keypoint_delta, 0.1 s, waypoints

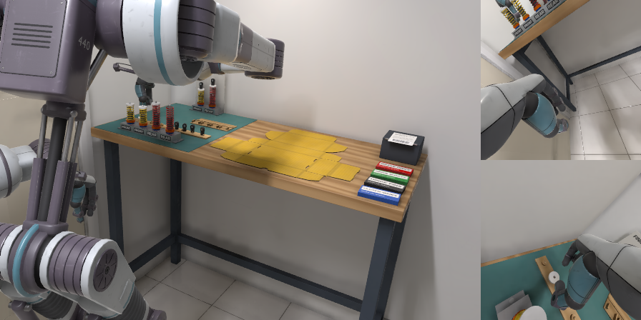R -348 436 1580, 0 100 0, -10 0 100, 23, tips 24 28 133, 25 89 135, 9 54 93. L -442 645 1130, 0 100 0, -19 0 -98, 20, tips 22 -38 153, 30 -78 154, 6 -78 154. Base. Camera 1333, 2 36 93, 100 -6 0

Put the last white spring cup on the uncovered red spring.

R495533500500500497500499506t500500500m500500500 L500499500499501496501501505t500500500i500499500m500500500 B500500500
